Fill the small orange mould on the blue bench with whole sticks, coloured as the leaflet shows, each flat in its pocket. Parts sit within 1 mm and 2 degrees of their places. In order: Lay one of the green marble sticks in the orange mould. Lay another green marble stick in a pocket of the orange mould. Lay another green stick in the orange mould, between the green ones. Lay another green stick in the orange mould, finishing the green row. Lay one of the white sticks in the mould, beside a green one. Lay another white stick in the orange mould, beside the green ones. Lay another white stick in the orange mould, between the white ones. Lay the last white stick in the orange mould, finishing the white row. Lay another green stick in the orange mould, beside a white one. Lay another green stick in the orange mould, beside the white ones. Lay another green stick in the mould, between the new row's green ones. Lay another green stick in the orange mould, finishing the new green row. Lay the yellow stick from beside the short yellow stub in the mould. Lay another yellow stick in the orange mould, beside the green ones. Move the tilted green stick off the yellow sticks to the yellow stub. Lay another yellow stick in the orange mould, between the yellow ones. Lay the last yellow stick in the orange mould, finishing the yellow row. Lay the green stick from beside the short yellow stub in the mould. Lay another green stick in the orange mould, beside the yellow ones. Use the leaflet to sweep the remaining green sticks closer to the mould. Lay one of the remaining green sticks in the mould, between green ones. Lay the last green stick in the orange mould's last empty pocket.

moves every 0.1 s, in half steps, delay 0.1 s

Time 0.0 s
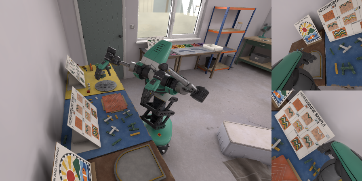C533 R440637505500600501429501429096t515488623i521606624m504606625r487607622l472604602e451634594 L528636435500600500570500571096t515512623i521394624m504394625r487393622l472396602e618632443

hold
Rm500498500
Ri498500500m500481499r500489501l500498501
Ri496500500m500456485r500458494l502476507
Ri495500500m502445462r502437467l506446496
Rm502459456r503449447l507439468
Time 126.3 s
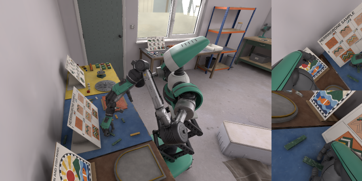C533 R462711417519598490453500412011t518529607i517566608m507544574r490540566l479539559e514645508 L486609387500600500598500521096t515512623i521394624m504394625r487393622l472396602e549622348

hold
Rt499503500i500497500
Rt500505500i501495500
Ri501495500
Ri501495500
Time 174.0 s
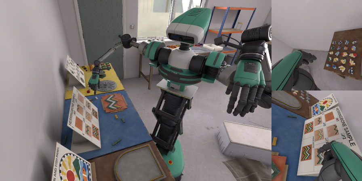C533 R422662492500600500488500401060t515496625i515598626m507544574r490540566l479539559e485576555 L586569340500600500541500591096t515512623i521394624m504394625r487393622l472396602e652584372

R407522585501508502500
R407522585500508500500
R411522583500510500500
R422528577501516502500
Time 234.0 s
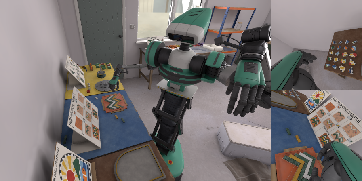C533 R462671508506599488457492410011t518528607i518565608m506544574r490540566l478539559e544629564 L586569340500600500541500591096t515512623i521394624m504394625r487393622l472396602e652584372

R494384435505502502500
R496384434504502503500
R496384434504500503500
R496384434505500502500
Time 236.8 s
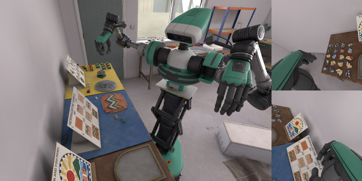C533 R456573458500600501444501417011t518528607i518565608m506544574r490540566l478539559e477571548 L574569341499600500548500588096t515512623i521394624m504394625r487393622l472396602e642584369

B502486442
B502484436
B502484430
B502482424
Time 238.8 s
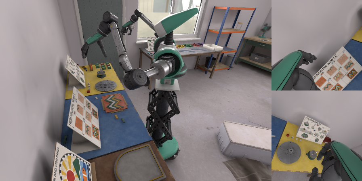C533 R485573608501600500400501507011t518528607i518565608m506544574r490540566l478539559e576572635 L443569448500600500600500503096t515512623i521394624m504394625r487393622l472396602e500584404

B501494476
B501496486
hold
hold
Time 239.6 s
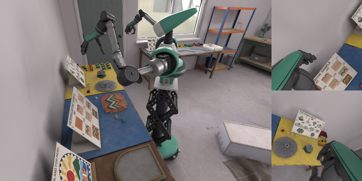C533 R491573615501600500401501513011t518528607i518565608m506544574r490540566l478539559e582571637 L440569457500600501600500497096t515512623i521394624m504394625r487393622l472396602e495584409

hold
hold
hold
L487508489499498498500t500497501i500503501m500503500r500503500l500502501e507498492
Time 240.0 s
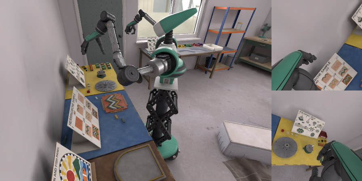C533 R491573615501600500401501513011t518528607i518565608m506544574r490540566l478539559e581571637 L440569458500600500600500497096t515512623i521394624m504394625r487393622l472396602e495584409

L472520479500494496500t500492501i500508501m500509500r500509500l500506503e515492482
L456548465501490493500t500488501i500511501m500512500r500512500l500508504e526494472
L443570454501486490500t500488500i500512500m500512500r500512500e528504471
L434586447501486490500t500489500i500511500m500512500r500512500l500505502
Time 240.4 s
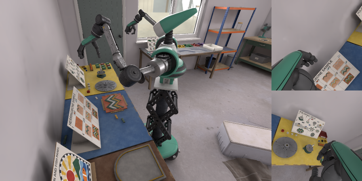C533 R491573615501600500401501513011t518528607i518565608m506544574r490540566l478539559e581572637 L434576453504600500600496502083t515502625i521405626m504404625r488404622l472402606e497583406

L432588446500486491500t500488500i500511500m500512500r500512500l501507503
L433588448500486491500t500494500i500502500m500502500r500506500l501509503
L435588449500486491500t501483499i500507500m500504500r500504500l500509502
L436588451501486490500t500498500i500503500m500503500r500502500
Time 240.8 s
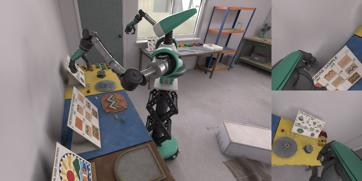C533 R491573615501600500401501513011t518528607i518565608m506544574r490540566l478539559e581572637 L420594441512599502599488512061t515490624i521414626m504414625r488416622l473412609e500587404

L435588449502484492500t500492500i500506500
L434590450501484493500t499505500i500500499
L433588448501486493500i500499500
L434590450500486491500
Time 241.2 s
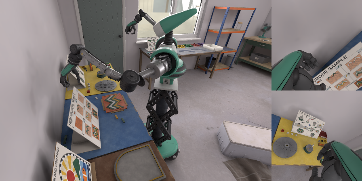C533 R491573615501600500401501513011t518528607i518565608m506544574r490540566l478539559e581572637 L407612431518598505596481522051t515485624i521419625m504418625r488417622l472415609e497591407

L437590452502486492500
L449580462502488495500
L463566470501492497500
L477548483499496498500
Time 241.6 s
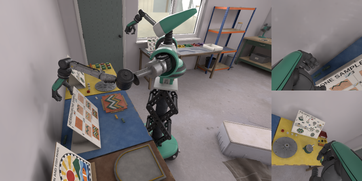C533 R491573615501600500401501513011t518528607i518565608m506544574r490540566l478539559e581572637 L396629422524597508592474530055t515488624i521418626m504418625r488417622l472415609e490594416

L489534492
L497518499
hold
L500500500
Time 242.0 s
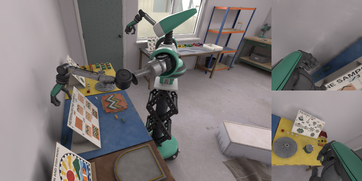C533 R491573615501600500401501513011t518528607i518565608m506544574r490540566l478539559e581572637 L394635420525597508592474531055t515488624i521418626m504418625r488417622l472415609e488595419

hold
L501502502t500497500i500502500m500503500r500503500l500502500
L508510510t500495500i500508500m500508500r500508500l500508500
L518524515500502500500t500495500i500510500m500505500r500505500l500510500
L529540523500504500500t500496500i500505500m500505500r500505500l500504500
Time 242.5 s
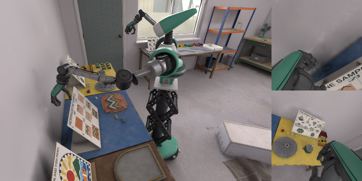C533 R491573615501600500401501513011t518528607i518565608m506544574r490540566l478539559e581572637 L394636421524597508592474531050t515486624i521420626m504421625r488421622l472418609e489596419

L535550526500506500500t500496500i500504500m500504500r500504500l500503500
L533550523
L527544515502502499500t500496500
L518532508t500496499i500503499m500502499
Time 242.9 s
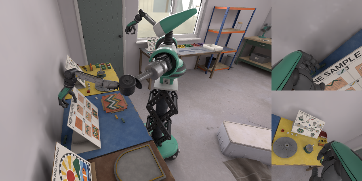C533 R491573615501600500401501513011t518528607i518565608m506544574r490540566l478539559e581572637 L401647426524597507593475528038t515481624i521428626m504428625r488427622l472425609e495602412

L512522505t500499500i500500499m500501500
L505510502t500499500i500499500
hold
Lm500499500
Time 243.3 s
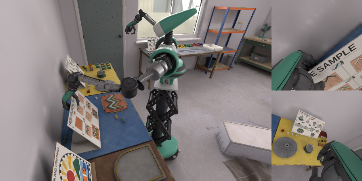C533 R491573615501600500401501513011t518528607i518565608m506544574r490540566l478539559e581572637 L403651427525597507593474528035t515478624i521429625m504429625r488427622l472425609e497604410

hold
Lt500498500i500503500m500503500r500503500l501503500
Lt500496500i500505500m500505500r500505500l501505500
Li500505500m500505500r500505500
Lt500497500i500505500m500505500r500505500l500505500
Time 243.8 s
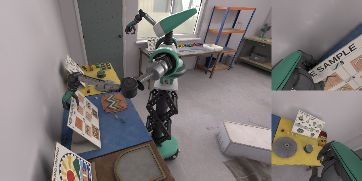C533 R491573615501600500401501513011t518528607i518565608m506544574r490540566l478539559e581572637 L403651427525597507593474528031t515476624i521430625m504431625r488430622l473428609e497603411

Lt500497500i500505500m500505500r500505500l500505500
Lt500497500i500505500m500505500r500505500l500505500
Lt500497500i500505500m500505500r500505500l500505500
Lt500497500i500505500m500505500r500505500l500505500
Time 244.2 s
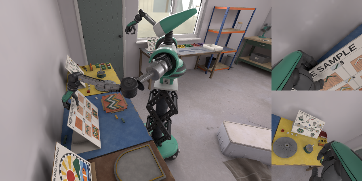C533 R491573615501600500401501513011t518528607i518565608m506544574r490540566l478539559e581572637 L403651427525597507593474528019t515472624i521437625m504438625r488437622l473435609e497603411

Lt500496500i500505500m500505500r500505500l500506500
Lt500496500i500506500m500505500r500505500l500506500
Lt500496500i500506500m500505500r500505500l500506500
Lt500496500i500506500m500505500r500505500l500506500
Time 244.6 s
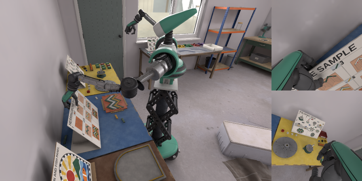C533 R491573615501600500401501513011t518528607i518565608m506544574r490540566l478539559e581572637 L403651427525597507593474528010t515468624i521443626m504443625r488442622l472441610e497603411

Lt500496501i500505500m500505500r500505500
Lt500496500l500501499
L503500501t500499499m500501499r500504500l500502499
Lt500494497i500505498m500501498r500505500
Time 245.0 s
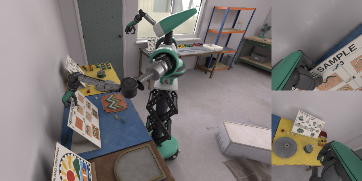C533 R491573615501600500401501513011t518528607i518565608m506544574r490540566l478539559e581572637 L403651427525597507593474528001t515465625i521448626m504449626r488448622l472446609e497603410

Lt501488496i499507497m500502498r500502499l501501500
Lt501485495i499507497m500503499r500503498l501501500
Lr501504498
Lm500503499r501503499
hold
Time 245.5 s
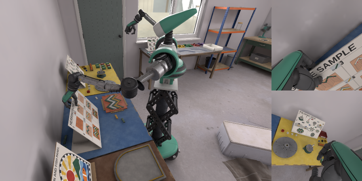C533 R491573615501600500401501513011t518528607i518565608m506544574r490540566l478539559e581572637 L403651427525597507593474527000t515464624i521450625m504450625r487450622l472446609e497604410

Lr501504498
hold
hold
L498496501
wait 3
L510492501
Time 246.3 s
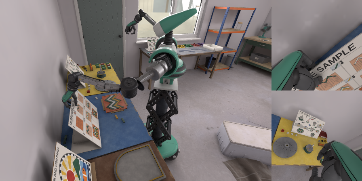C533 R491573615501600500401501513011t518528607i518565608m506544574r490540566l478539559e581572637 L403651427525597507593474527000t515464624i521450625m504450625r488450622l472446609e497603411

L521486505
L532482508
L540478510
L546476513t502488496m501504498
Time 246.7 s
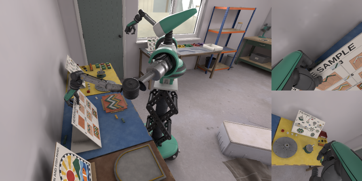C533 R491573615501600500401501513011t518528607i518565608m506544574r490540566l478539559e581572637 L409648428524597507593474528000t515463624i521450625m504450625r488450622l473447609e501603406

L551476513
L552478515
L549478514
L533470509
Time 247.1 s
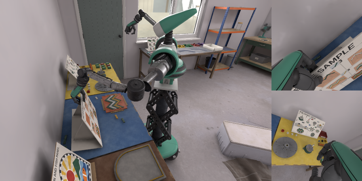C533 R491573615501600500401501513011t518528607i518565608m506544574r490540566l478539559e581572637 L419643432524597507593475528000t516464624i521450625m505451624r488452621l473447609e507600399

L515458503t501487496r500501500
L510440501
L520428503e503474494
L541432507500498500500
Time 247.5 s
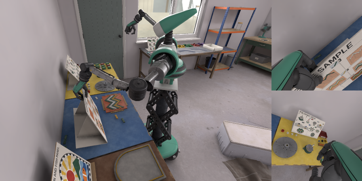C533 R491573615501600500401501513011t518528607i518565608m506544574r490540566l478539559e581572637 L422635432524597507593474528000t516463624i521449625m505451624r488452621l473447609e508598398

L562444509500494500500
L576462511501492497500
L581470510501492497500
L584480511501494497500
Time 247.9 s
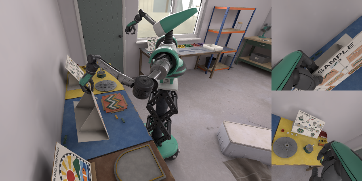C533 R491573615501600500401501513011t518528607i518565608m506544574r490540566l478539559e582571637 L434624434524597508591475531000t516463624i521449625m505451624r488452622l473447609e514592393

L584486511499494498500
L585488513501492497500
L583488514502492499500
L572488511502494499500
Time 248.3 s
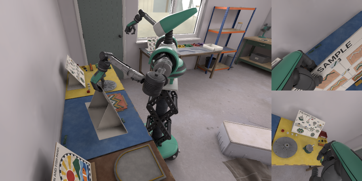C533 R491573615501600500401501513011t518528607i518565608m506544574r490540566l478539559e582571637 L451622437523597509590475536000t516463624i521449626m505451624r488452621l473447609e526583388

L559492508501496497500
L542494506501496497500
L527496503
L513496502
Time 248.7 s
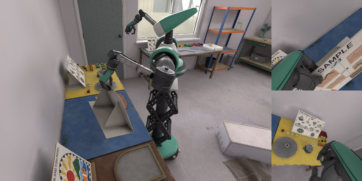C533 R491573615501600500401501513011t518528607i518565608m506544574r490540566l478539559e582571637 L463620439523597510588474539000t516463624i521449626m505451624r488452621l473447609e536575385

Lt500488496i500508497
hold
L500498500
hold
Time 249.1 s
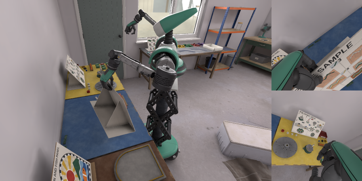C533 R491573615501600500401501513011t518528607i518565608m506544574r490540566l478539559e582571637 L463620439524597511588474539000t516463624i522449626m505451624r488452622l473447609e537574385

B500501503
B500502510
B500503518
B500505525
